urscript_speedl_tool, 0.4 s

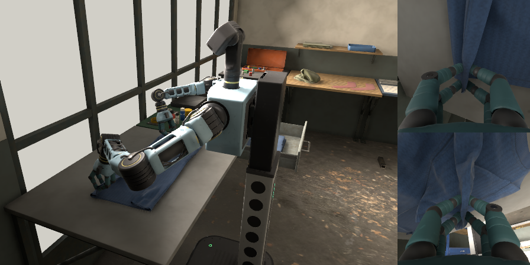R -139 678 1491, 30 91 -30, 84 -10 53, 0, tips 19 -7 132, 19 8 133, -19 7 133, -19 -9 132. L -389 725 1073, -28 96 10, 90 30 -31, 0, tips 19 9 128, 19 -6 128, -19 -9 128, -19 8 128. Base. Camera 1512, 1 40 91, 100 -3 0

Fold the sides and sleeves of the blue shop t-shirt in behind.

speedl(in_tool([-0.002, 0.006, 0.040, -0.12, 0.26, -0.08]), a=5) # right
rq_move(254) # right
set_thumb([0.000, 0.000, 0.000]) # right
set_index([0.000, 0.000, 0.000]) # right
set_middle([0.000, 0.000, 0.000]) # right
set_ring([0.000, 0.000, 0.000]) # right
speedl(in_tool([0.000, 0.011, 0.006, 0.04, 0.01, 0.00]), a=5) # left
rq_move(255) # left
set_thumb([0.000, 0.000, 0.000]) # left
set_index([0.000, 0.000, 0.000]) # left
set_middle([0.000, 0.000, 0.000]) # left
set_ring([0.000, 0.000, 0.000]) # left
set_base([0.000, 0.000, 0.000])
